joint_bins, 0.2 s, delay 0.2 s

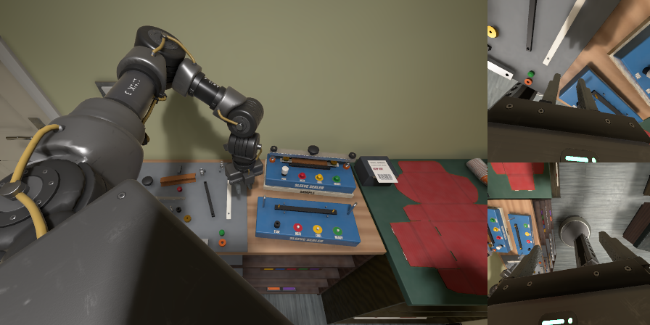R joints 153 42 -119 130 -75 44 -151, 371 -290 1366, 0 0 -100, -61 -79 0, 110. L joints 94 44 -124 115 -60 -10 41, 433 316 992, 0 0 -100, 89 -46 0, 32. Torso joints 907. Head 40 49. Camera 111 50 1600, 51 42 -75, 64 -77 0

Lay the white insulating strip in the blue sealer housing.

127 128 128 129 129 127 129 255 110 138 136 105 136 128 73 75 129 128 128
